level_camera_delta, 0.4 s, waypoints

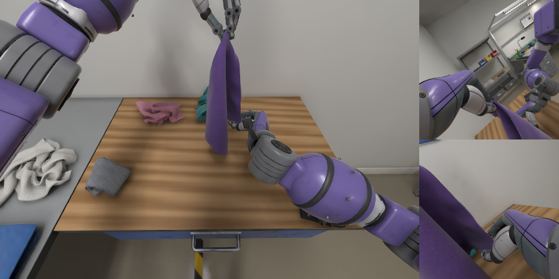R 84 358 380, -56 51 66, 75 -4 66, 23, tips 15 28 125, 21 65 126, 4 66 125, -12 66 121. L 35 122 389, 41 91 -10, -88 42 22, 0, tips 18 -40 125, 16 -54 126, 4 -45 124, -13 -47 122. Base. Head 0 50. Camera 1302, 0 77 64, 100 0 0

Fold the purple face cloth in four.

R500500500500500500483t500508500i500490500m500492500r500492500 L500500500500500500501t500475489i503518493m501504498r500500500 B500500500 E500499
